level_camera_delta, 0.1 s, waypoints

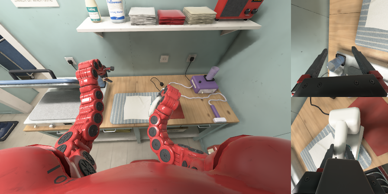R 121 665 484, -15 89 44, 72 40 -57, 33. L -295 548 617, 5 84 54, 22 52 -82, 78. Camera 825, 0 80 59, 100 0 0

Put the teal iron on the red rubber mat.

R565499515501466500468 L500499499500500500500
